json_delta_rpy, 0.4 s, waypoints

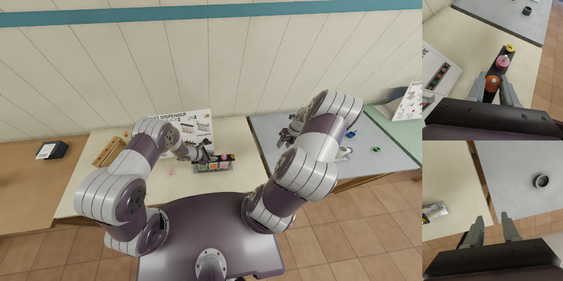R 368 -455 1068, 0 1 -100, -10 -99 -1, 38. L 392 -76 994, 21 -68 -70, -96 -29 0, 32. Base. Camera 13 -12 1714, 56 -8 -82, -14 -99 0

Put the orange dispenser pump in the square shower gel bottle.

{"left": {"position": {"x": 0.2, "y": -0.3, "z": -3.6}, "grip": 0.00}, "base": {"forward": 0.0, "left": 0.1, "turn_left": 0.0}}
